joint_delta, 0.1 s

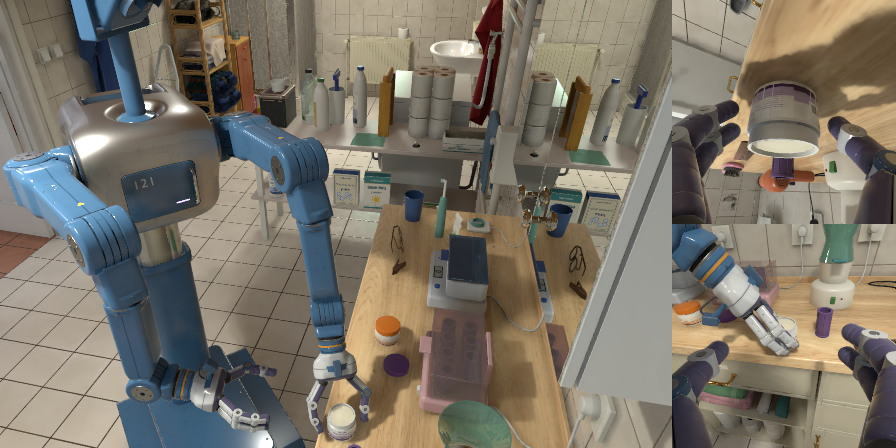R joints 97 -13 96 136 -79 -89, 564 40 916, 53 82 -21, 84 -55 0, 102, tips 0 -60 145, 12 59 146, -12 59 146. L joints 104 -1 90 151 -23 102, 642 172 830, 54 -20 -82, 34 94 -1, 81, tips 0 49 145, 12 -48 146, -12 -49 146. Torso joints 821. Camera 1185 -177 1733, -72 45 -54, 54 84 -1

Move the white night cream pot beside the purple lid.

R500500499500500500500t500499500i500499500m500501501 L501500501501499499494t500495500i500506500m500506500
